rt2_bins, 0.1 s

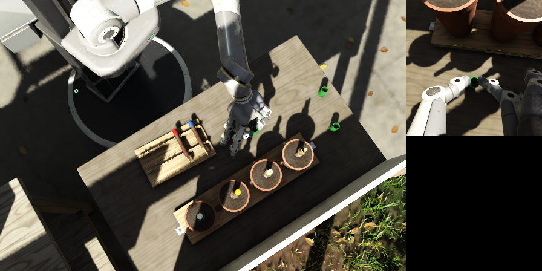R 614 76 43, 45 -12 -89, -26 -97 0, 15, tips 0 -21 175, 30 111 168, 0 18 178, -30 107 171. Base. Camera 673 -256 1443, -12 15 -98, 78 62 -1

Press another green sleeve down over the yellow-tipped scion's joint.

0 129 126 142 128 130 121 255 128 128 128 128 126 129 128 128 128 128 127 129 128 128 128
